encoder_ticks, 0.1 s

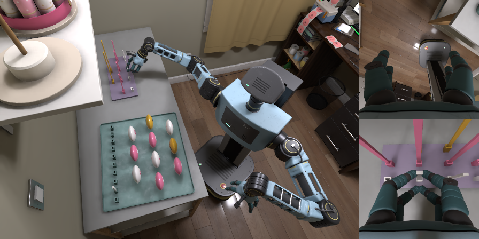R joints 123 131 -90 87 -101 77 -111, 221 -759 104, 55 -29 -79, -47 -88 0, 6, tips 19 -10 131, 19 12 131, -19 6 130, -19 -5 130. L joints 82 65 -59 131 -77 110 -23, 345 222 140, 0 0 -100, 0 -100 0, 112, tips 19 66 131, 19 -66 131, -19 -66 131, -19 66 131. Torso joints 550. Base. Camera 715 155 1157, -38 -35 -86, -72 70 3
3445,3543,1024,3034,902,2924,790,6,19,-10,131,19,12,131,-19,6,130,-19,-5,130,2977,2789,1372,3538,1171,3294,1789,112,19,66,131,19,-66,131,-19,-66,131,-19,66,131,550,0,0,2048

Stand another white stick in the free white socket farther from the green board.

3447,3548,1012,3034,902,2913,787,0,19,1,126,19,-8,121,-19,-9,122,-19,9,122,2977,2789,1372,3538,1171,3294,1789,112,19,66,131,19,-66,131,-19,-66,131,-19,66,131,550,0,0,2048
